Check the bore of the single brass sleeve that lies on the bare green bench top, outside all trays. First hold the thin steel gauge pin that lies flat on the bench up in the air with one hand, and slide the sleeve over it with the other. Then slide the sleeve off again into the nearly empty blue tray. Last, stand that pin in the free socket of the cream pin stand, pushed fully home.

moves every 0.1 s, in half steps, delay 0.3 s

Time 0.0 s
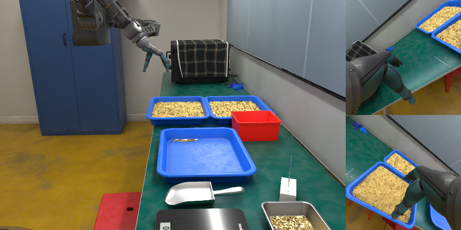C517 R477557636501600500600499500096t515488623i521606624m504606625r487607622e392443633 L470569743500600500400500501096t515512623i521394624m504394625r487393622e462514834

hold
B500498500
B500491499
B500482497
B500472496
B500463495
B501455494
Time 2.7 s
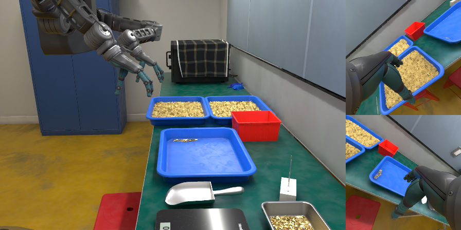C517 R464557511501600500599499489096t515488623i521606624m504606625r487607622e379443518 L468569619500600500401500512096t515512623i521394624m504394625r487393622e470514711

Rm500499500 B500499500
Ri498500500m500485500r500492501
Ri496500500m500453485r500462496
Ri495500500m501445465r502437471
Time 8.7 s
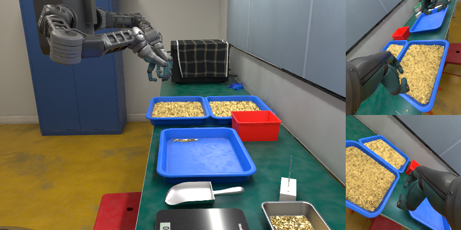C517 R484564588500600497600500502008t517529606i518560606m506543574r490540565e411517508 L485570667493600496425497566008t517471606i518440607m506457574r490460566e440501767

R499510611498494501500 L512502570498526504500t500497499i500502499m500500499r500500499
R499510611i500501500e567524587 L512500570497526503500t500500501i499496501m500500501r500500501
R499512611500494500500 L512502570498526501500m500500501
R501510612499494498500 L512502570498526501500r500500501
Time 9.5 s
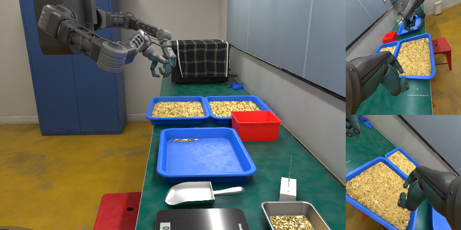C517 R484569635501600495600500509007t517531606i518563608m506543574r490540566e442530542 L490571697488599496452498588005t518467606i518439607m506456574r490460566e421499778

R515510611500496500500e520500605 L519502569498526501500
R518510611502494499500e514494604 L519502569498524501500
R516510610499494498500e516472603 L519502569497524503500
R517510607499494498500e512466601 L518502567498524501500
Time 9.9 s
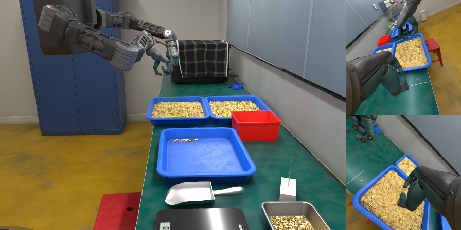C517 R487571658500600494599501512007t517531606i518563608m506543574r490540566e449531564 L493571712486599497469499595005t518467606i518438608m506456574r490460566e419499778

R513504574e504478569 L514500546498516501500
R505502529
R500502500 L500502500501502502500
hold
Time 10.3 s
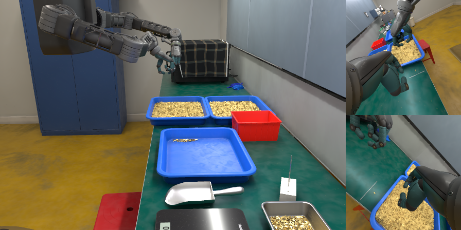C517 R490573681501600492599500517007t517531606i518563608m506543574r490540566e452527587 L497572726484599497485500599005t518467606i518438608m506456574r490460566e422499777

hold
hold
hold
R500502497 L499502498
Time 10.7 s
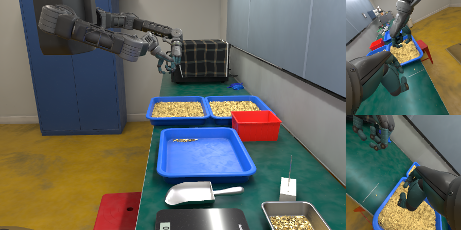C517 R490573682501600493599500517007t517531606i518563608m506543574r490540566e452526590 L497572727483599498487500599005t518467606i518438608m506456574r490460566e423500776

R502514499e499514498 L500512500e500510500
R500530500e500530500 L500530500e500526500
R498546501e500544500 L500546500e500542500
R498554501e500550500 L499554498e500548500
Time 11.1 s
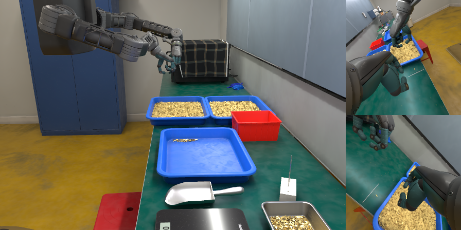C517 R490573682501600493599500517007t517531606i518563608m506543574r490540566e452526590 L497572727483599498487500599005t518467606i518438608m506456574r490460566e423500777

R500556500e499550498 L500554500e500548500
R500548500e499548498 L500550500e500546500
R500542500e499544498 L500544500e498544501
R500534500e502538499 L500534500e498540501
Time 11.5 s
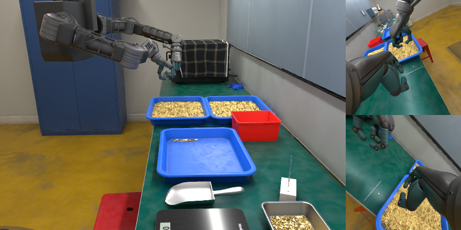C517 R490583682501600493599500517007t517531606i518563608m506543574r490540566e452534590 L497582727483599498487500599005t518467606i518438608m506456574r490460566e424507776

R500520500e502526499 L500520500e497530503
hold
hold
hold
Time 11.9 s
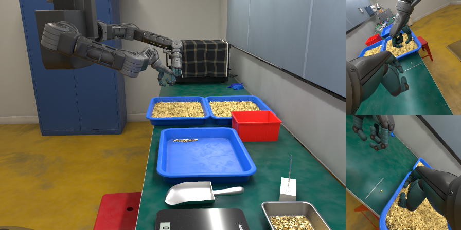C517 R490592682501600493599500517007t517531606i518563608m506543574r490540566e452544590 L497591727483599498487500599005t518467606i518438608m506456574r490460566e424516776

hold
R499530511
R498556522
R494570531
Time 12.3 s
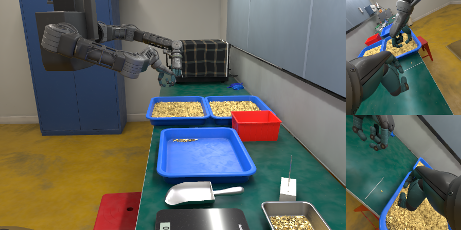C517 R490592682501600493599500517007t517531606i518563608m506543574r490540566e452545590 L497591727483599498487500599005t518467606i518438608m506456574r490460566e423518777

R497568531
R498568530
R497562528e472536533
R497540518e478530520
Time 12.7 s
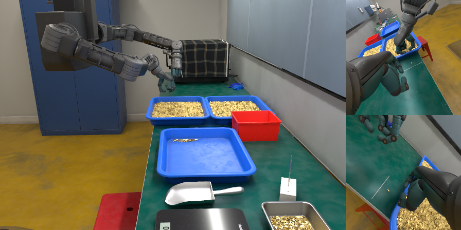C517 R490603687501600493599500517007t517531606i518563608m506543574r490540566e449549594 L497591727483599498487500599005t518467606i518438608m506456574r490460566e424518776

hold
R502500499
hold
R500502500
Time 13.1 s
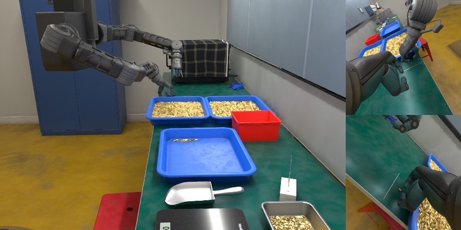C517 R489613691501600493599500517007t517531606i518563608m506543574r490540566e444555601 L497591727483599498487500599005t518467606i518438608m506456574r490460566e424519776

R500506503
R501510502
R503510503
R503510503
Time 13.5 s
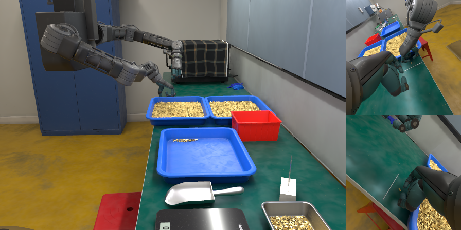C517 R489613691501600493599500517007t517531606i518563608m506543574r490540566e444555601 L497591727483599498487500599005t518467606i518438608m506456574r490460566e423518777

R504510502
R504510499
R506510498
R506510498
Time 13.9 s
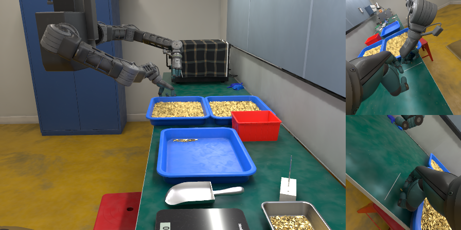C517 R490615692501600493599500517007t517531606i518563608m506543574r490540566e444556602 L497591727483599498487500599005t518467606i518438608m506456574r490460566e423518777

R507510497
R507508497
R507508497
R506510495
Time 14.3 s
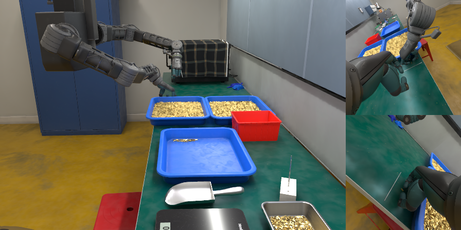C517 R491618691501600493599500517007t517531606i518563608m506543574r490540566e443556602 L497591727483599498487500599005t518467606i518438608m506456574r490460566e423518777

R499500498i499502501
R497500500500500500500i499503502
hold
hold
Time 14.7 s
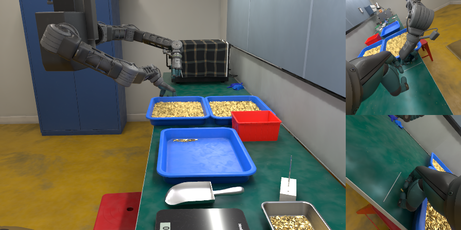C517 R492618691501600493599500517007t517531606i518561607m506543574r490540566e443556602 L497591727483599498487500599005t518467606i518438608m506456574r490460566e423518777

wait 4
R500504500
hold
Ri499502502
R499504498
Rt500501500i499503502
hold
hold
Rt500505500i500497501
R500506500i500496501
Ri501496501
Rt500502500i501495501
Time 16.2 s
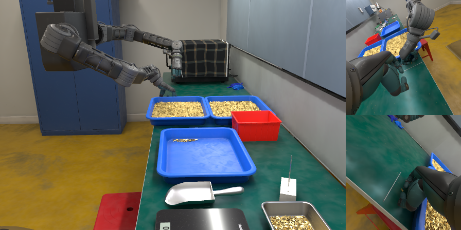C517 R491618691502600494599500517007t518531607i518562607m506543574r490540566e443557602 L497591727483599498487500599005t518467606i518438608m506456574r490460566e423518777

hold
Rt500501500i500495500
R492506499t500496500i500495500
Ri500495500
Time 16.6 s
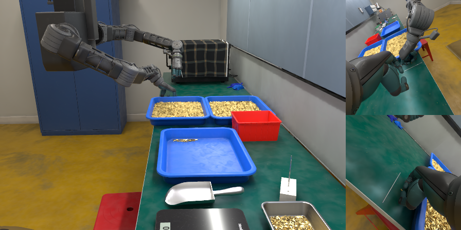C517 R492618691502600494599499517000t518536607i519559608m506543574r490540566e443557602 L497591727483599498487500599005t518467606i518438608m506456574r490460566e424518776

Ri501495500
Rt500502499i500499499
Rt501506498i501497498m500500498r500500498
Rt501508497i501495497m500500497r500500497
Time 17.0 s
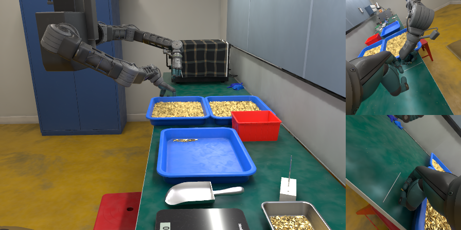C517 R492618691502600494599499517000t518534607i519555608m506543574r490540566e443557602 L497591727483599498487500599005t518467606i518438608m506456574r490460566e423518777

Rm500500497r500500497
R497504500m500500497r500500497
R497506500t500505498m500500497r500500497
Rm500500497r500500497
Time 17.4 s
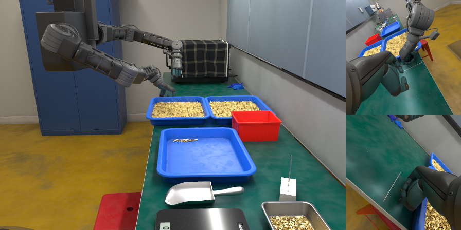C517 R492618691502600493599500517000t518538605i520552606m507543573r490540564e443557602 L497591727483599498487500599005t518467606i518438608m506456574r490460566e423518777

Rm500500497r500500497
Rm500500497r500501497
hold
Rm500500497r500501498
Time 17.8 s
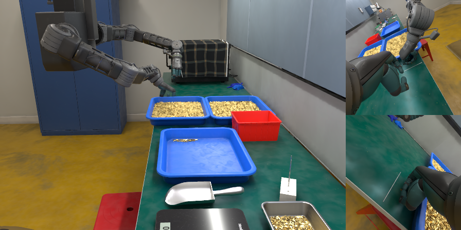C517 R492618691502600494599500517000t518538605i519552606m507543569r490540560e443557602 L497591727483599498487500599005t518467606i518438608m506456574r490460566e423518777

hold
hold
R497496500m500501499r500501499
R497486500
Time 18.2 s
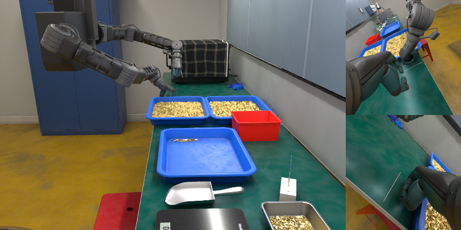C517 R492618691502600494599500517000t518538605i519552606m507543565r490541557e443557602 L497591727483599498487500599005t518467606i518438608m506456574r490460566e423518777

R500468500503500500500
R503452497508500501500t501505498i501495498m500501499r500501500
R505434493514500502500
R507422489521500504500e521484452
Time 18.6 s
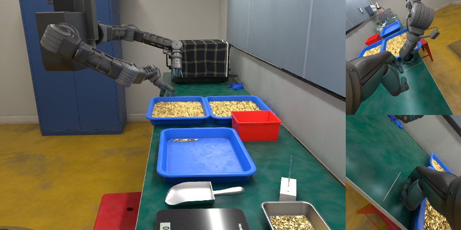C517 R491617691501600494599500517000t518538606i519552607m507544563r490542556e443557602 L497591727483599498487500599005t518467606i518438608m506456574r490460566e423519777

R509424482529500505500t501506497i501494497e528474436
R514434476534502504500e530466422
R515452470537502504500e522474418
R515464470538502506500e505496419 L500502497
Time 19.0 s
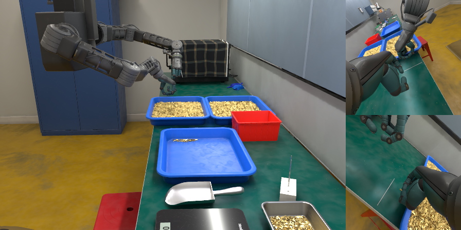C517 R492604690500600503599499517000t518538606i520552607m507545563r490543556e446554595 L497591727483599498487500599005t518467606i518438608m506456574r490460566e423518777

R515476467539502507500e491516422 L502510490
R515480467538500506500 L506518482
R515484465538500506500 L510522477
R516486466539502504500 L511524476
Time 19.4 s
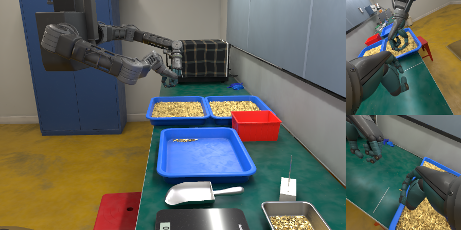C517 R495593686497596529599498515000t518538606i521552608m507545563r490543556e451550579 L497591726483599498487500599005t518467606i518438608m506456574r490460566e424518776

R516490466539502504500 L510524477
R515490467539502504500 L510524477
R516490466538502506500 L510524477
R515490467538502506500e470518453 L510524477
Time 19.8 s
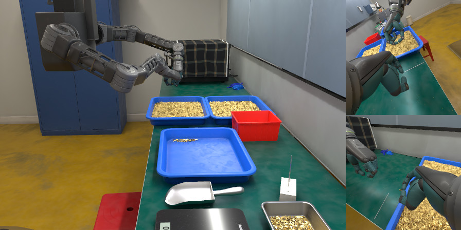C517 R498589680494584554599498514000t518538606i521552608m507545563r490543556e446556564 L499595722483599498487500599005t518467606i518438608m506456574r490460566e427520775

R515488467538502503500 L510522477
R515490467538502503500 L511522476
R515492467538502506500 L510524477
R516490469538500506500 L510524477
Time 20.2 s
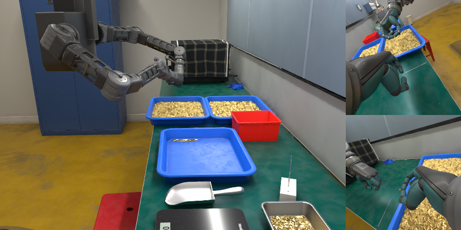C517 R501586674492566575599498512000t518538606i521552608m507545563r490543556e440561553 L501600717483599498487500599005t518467606i518438608m506456574r490460566e431522772

R516490469539500504500 L511522478
R516490469539502504500 L511522476
R516492469538502506500 L511524476
R515490470538502506500 L510524477
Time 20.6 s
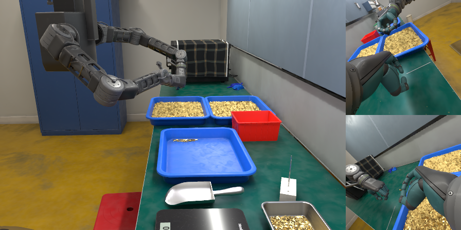C517 R504583669491546588599498511000t518538606i521552608m507545563r490543556e434563546 L503604713483599498487500599005t518467606i518438608m506456574r490460566e435524770

R518490468539502504500 L510522477
R514492473537502504500 L511520478e520502484
R509494482522502502500 L506514488e514500489
R503498495 L502504496
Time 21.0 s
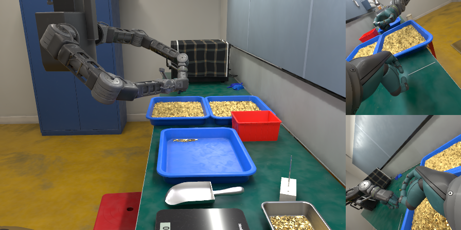C517 R508579662491516598600499509000t518538606i521552608m507545563r490543556e435559541 L505610708483599498487500599005t518467606i518438608m506456574r490460566e439526766

hold
hold
hold
L497502500
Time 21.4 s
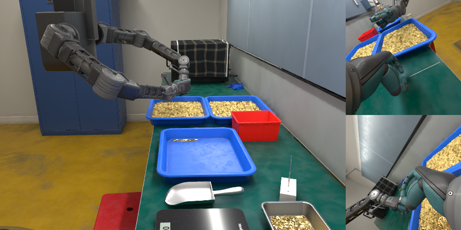C517 R510577658492499600600499508000t518538606i521552608m507545563r490543556e436556540 L507613705483599498487500599005t518467606i518438608m506456574r490460566e442527764

L493506501
L490508500
L492508499
L492508499
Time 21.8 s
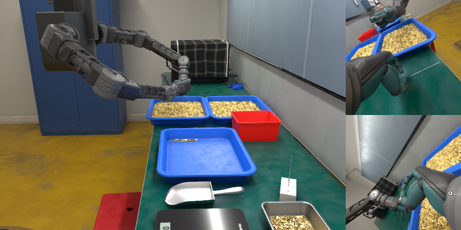C517 R510577658492499600600499508000t518538606i521552608m507545563r490543556e437556540 L506613705483599498487500599005t518467606i518438608m506456574r490460566e442527764

L492508499
Rt502507497i500494496 L490508500
L490508500
L492508499
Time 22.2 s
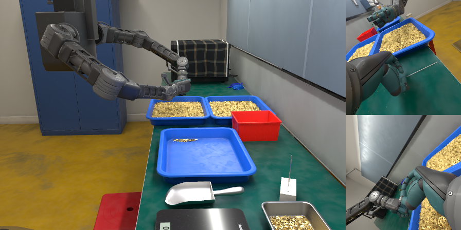C517 R510577658492499600600499508000t518538606i521552608m507545563r490543556e437556541 L504615704483599498487500599005t518467606i518438608m506456574r490460566e441527765

L493508498
L496508495
L499510496
L501510494
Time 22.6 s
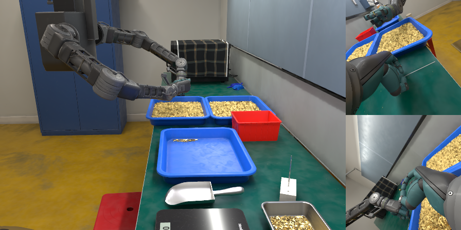C517 R510577658492499600600499508000t519538607i521552608m507545563r490543556e437556541 L502616704483599498487500599005t518467606i518438608m506456574r490460566e440528766

L501510494
L501510494
L501510494
L501510494
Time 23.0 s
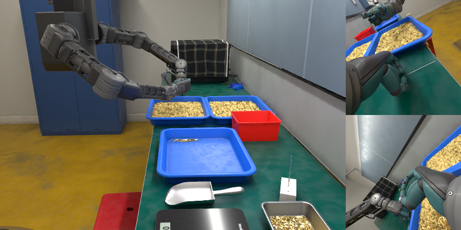C517 R510577658492499600600499508000t519538607i521552608m507545563r490543556e437556541 L502618703483599498487500599005t518467606i518438608m506456574r490460566e441529765

L501510494
L500500500
hold
hold
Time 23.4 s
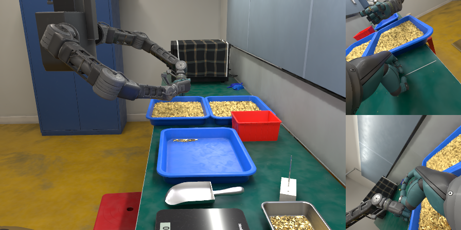C517 R510577658492499600600499508000t519538607i521552608m507545563r490543556e437556541 L502620702483599498487500599005t518467606i518439608m506456574r490460566e441529764

hold
hold
hold
Li499500500
L498502501
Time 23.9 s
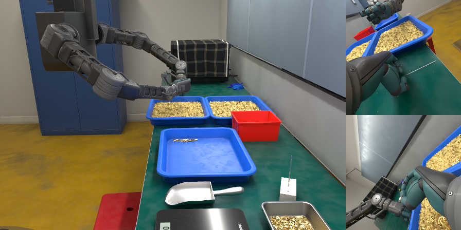C517 R510577658492499600600499508000t519538607i521552608m507545563r490543556e437556540 L502620702483599498487500599005t518467606i518439608m506456574r490460566e441530764

L498504501
Lt499501501
L498506501
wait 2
Lt499496501i500505500
hold
Lt500496500i501505500
Li501505500
L499504496i501505500
Li500505500
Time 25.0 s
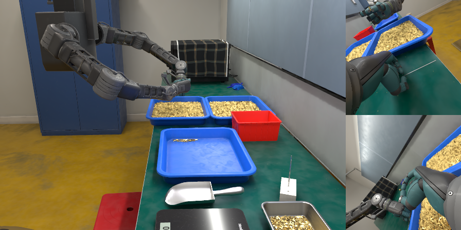C517 R510577658492499600600499508000t519538607i521552608m507545563r490543556e437556541 L502620703483599498487500599001t518465606i518442608m506456574r490460566e441530764

L497506500t500501500i500501500
Lt500498499i500503499m500500499r500500499
Lt500495498i501505497m500500497r500500497
hold
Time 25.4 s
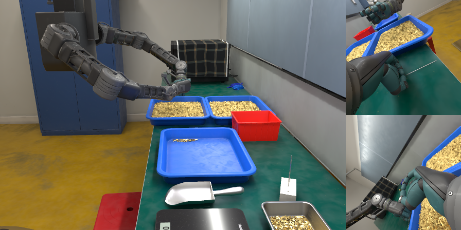C517 R510577658492499600600499508000t519538607i521552608m507545563r490543556e437556540 L502620702484599498487500599000t518463606i519447608m506456574r490460566e441530764

Lt500495498i501504498m500500497r500500497
L498506501t501497499m500500497r500500497
Lt500496499m500500497
Li500505498m500500497r500500497
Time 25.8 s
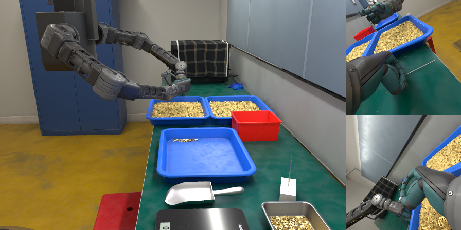C517 R510577658492499600600499508000t519538607i521552608m507545563r490543556e437556541 L502620702483599498487500599000t518461605i519449606m506456572r490460563e441530764

hold
Lm500500497r500499497
hold
Lm500500497r500499498
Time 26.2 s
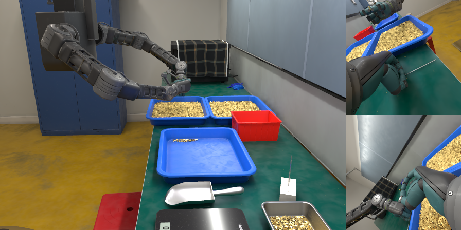C517 R510577658492499600600499508000t519538607i521552608m507545563r490543556e437556541 L502620702483599498487500599000t518461605i519449607m506456568r490460560e441530764

hold
hold
L498496501t501494497i501505497m500499499r500499499
L498488501
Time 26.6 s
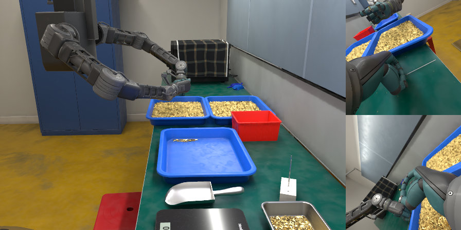C517 R510577658492499600600499508000t519538607i521552608m507545563r490543556e437556541 L502620702484599498487500599000t518461605i519449607m506456564r490458557e441530764

L497476500499502498500i501506496
L500464500498502494500t500496499i501504498r500499500
L498446501498504488500t500497499i500503499
L496432501498504481500m500500501r500500501
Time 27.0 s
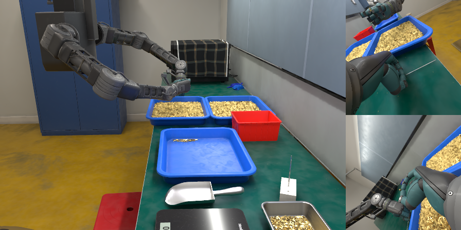C517 R510578658492499600600499508000t519538607i521552608m507545563r490543556e437556541 L502619703483599498487500599000t518461605i519449607m506455563r490458556e441529765

L496424501497506477500i501503498
L496426501495506478500
L497452500497504487500
hold
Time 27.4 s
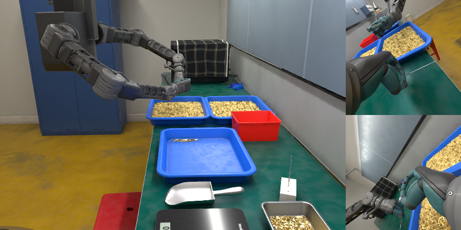C517 R510577658492499600600499508000t519538607i521552608m507545563r490543556e437556540 L502607702494600497490503599000t518461606i519449608m506455563r490457556e436525769

L499498498
hold
L500496500499500498500
R501500507 L502476496499504486500
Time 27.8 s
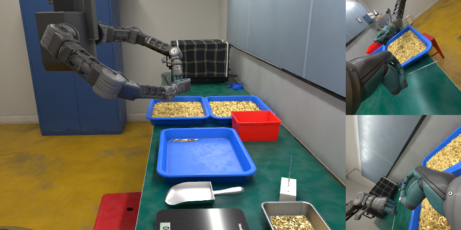C517 R510577658492499600600499508000t519538607i521552608m507545563r490543556e437556540 L502598702502600495493505600000t518461606i520449608m506455564r490457557e430522773

R500500513 L504452492496508473500
R499500518 L505440491494510464500
R499500518 L505438491493510462500
R499500518 L507438489496510463500
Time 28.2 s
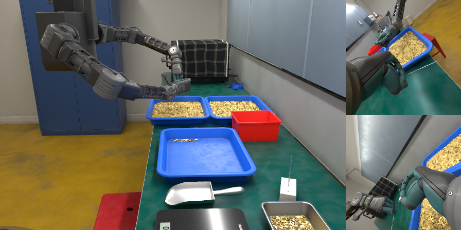C517 R510577659492499600600499508000t519538607i521552608m507545563r490543556e437556541 L502595702509599494495506600000t518461606i520449608m506455564r490457557e429522774

R500500516 L507440489496508463500
R500498516 L507440489494508464500
R498498517 L505442491494510464500i500504498
R499500518 L507440489494510464500i500503498
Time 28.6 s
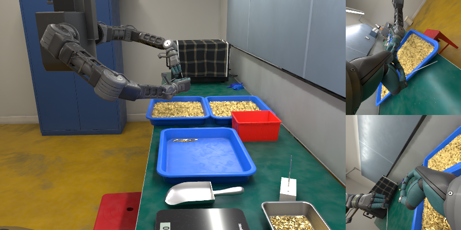C517 R510577662492499600600499508000t519538607i521552608m507545563r490543556e437558543 L505582699534593489504510599000t518461606i520449608m506455564r490457557e421519777

R501500517 L507440489493510462500
R500500516 L507442489493510462500t501497498
R500500516 L507442489494510464500
R500500516 L508442488494510464500
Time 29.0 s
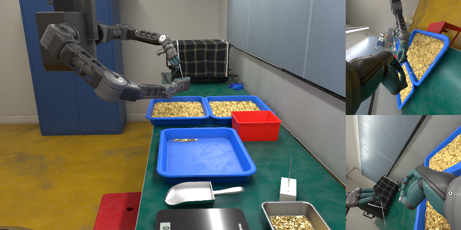C517 R510577666492499600600499508000t519538607i521552608m507545563r490543556e437559546 L507568697557581483514512598000t518461606i519449608m506455564r490457557e415517780

R501498517 L510442490493510462500
R501498517 L508444488493510462500
R501500517 L508444488494508464500
R500500516 L508448481494508464500
